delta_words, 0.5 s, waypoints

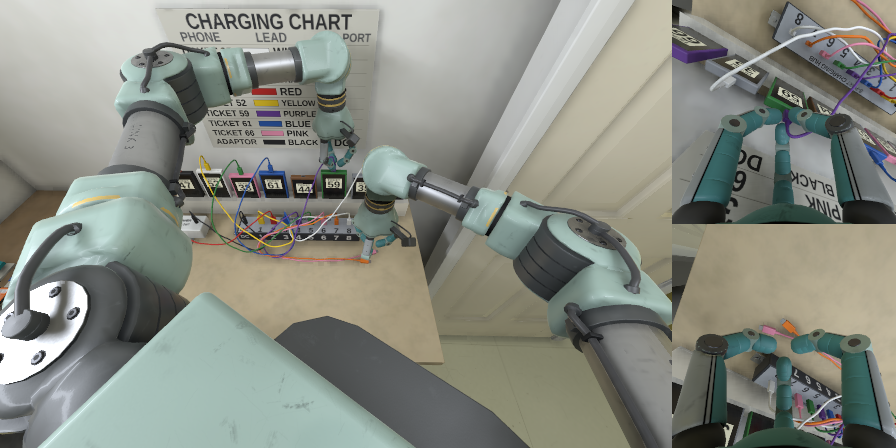R 86 528 366, 0 100 0, -99 0 -15, 19, tips 0 -18 132, 15 9 132, -16 9 132. L -2 415 553, 5 100 3, -53 5 -85, 10, tips 0 15 146, 10 -6 145, -10 -8 145. Base. Head 33 50. Camera 598, 0 77 64, 100 0 0

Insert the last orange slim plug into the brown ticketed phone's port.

R right 1 down 43 near 1 cw 12 open 1t500499500i501500501m501500500 L left 8 up 50 near 33 tipaway 1 cw 5 tipright 6 open 15t500507501i507495502m491498502 B500500499 E499500
